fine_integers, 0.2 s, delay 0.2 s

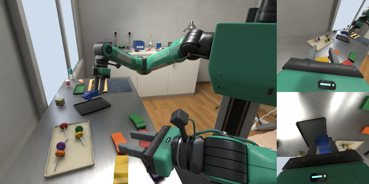R 362 -612 911, 32 6 -95, 24 96 14, 40. L 610 -237 960, 6 -97 -23, -100 -6 0, 44. Camera 862 -51 1238, -77 -49 -41, -55 84 2
36213,-61243,91062,3725,27991,1454,3991,60997,-23674,95997,14339,-13418,11254,4363

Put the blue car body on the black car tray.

34344,-63773,88039,4553,27900,974,2987,60968,-23731,95988,14347,-13418,11259,4363
